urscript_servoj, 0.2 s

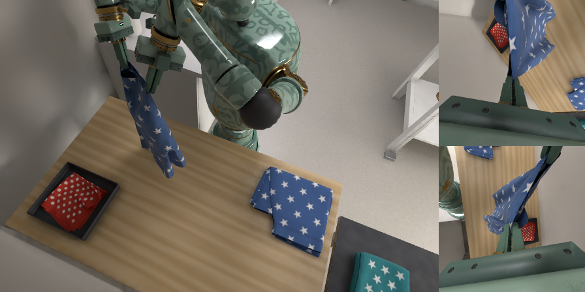R joints 109 33 -59 100 147 -116 -17, 437 -74 503, 15 47 -87, 71 56 43, 5. L joints 132 22 -79 100 149 -135 15, 433 77 538, 48 6 -87, -81 40 -42, 3. Torso joints 358. Base. Camera 606 563 1090, -34 -38 -86, -80 60 5
servoj([1.8966, 0.5748, -1.0292, 1.7422, 2.5667, -2.0325, -0.2995]) # right
rq_move(244) # right
servoj([2.3118, 0.3913, -1.3709, 1.7425, 2.6009, -2.3486, 0.2696]) # left
rq_move(247) # left
set_torso([0.358])
set_base([0.000, 0.000, 0.0000])

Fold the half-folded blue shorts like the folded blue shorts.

servoj([1.8987, 0.5762, -1.0299, 1.7428, 2.5687, -2.0346, -0.2984]) # right
rq_move(255) # right
servoj([2.3151, 0.3918, -1.3728, 1.7424, 2.6026, -2.3506, 0.2713]) # left
rq_move(243) # left
